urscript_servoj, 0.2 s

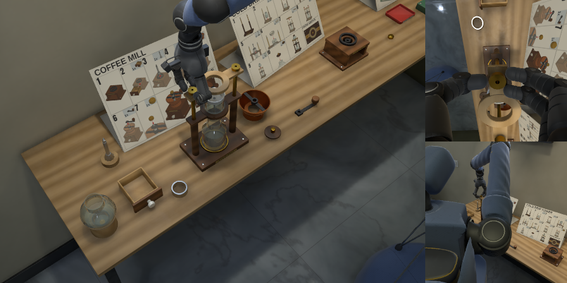R joints 120 3 -146 70 -45 45 -155, 969 -67 1097, 0 0 -100, 71 -71 0, 25, tips 0 -24 159, 15 23 160, -15 23 160. Torso joints 754. Base. Camera 706 772 2059, 14 -58 -81, -97 -24 0
servoj([2.0991, 0.0577, -2.5561, 1.2269, -0.7920, 0.7855, -2.7019])
rq_move(214)
set_thumb([0.000, -0.024, 0.159])
set_index([0.015, 0.023, 0.160])
set_middle([-0.015, 0.023, 0.160])
set_torso([0.754])
set_base([0.000, 0.000, 0.0000])

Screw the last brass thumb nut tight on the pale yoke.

servoj([2.0938, 0.0643, -2.5429, 1.2264, -0.8088, 0.7778, -2.6871])
rq_move(229)
set_thumb([0.000, -0.019, 0.159])
set_index([0.015, 0.018, 0.160])
set_middle([-0.015, 0.018, 0.160])
set_base([0.000, 0.000, 0.0003])
